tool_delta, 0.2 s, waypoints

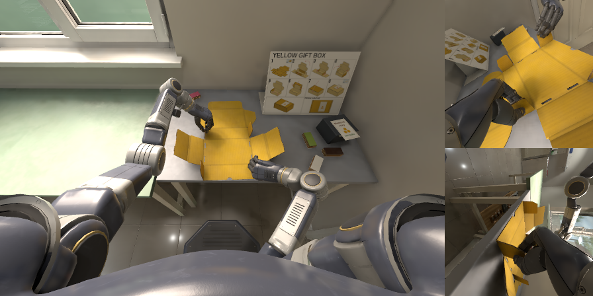R 147 594 280, -3 68 73, -100 0 -4, 0, tips 15 42 122, 17 54 124, 4 54 124, -13 53 121, -28 53 109. L -84 600 475, 1 99 -14, -100 0 -3, 0, tips 15 -41 124, 22 -53 126, 5 -53 125, -13 -53 122, -27 -51 110. Base. Head 0 58. Camera 645, 0 85 53, 100 0 0

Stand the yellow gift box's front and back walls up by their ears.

R494500503500513500500t504523489i503483493m500495498r501498500l500500500 L505500499500488499500t504472486i498517492m500508496r501506497l500500500 B500500500
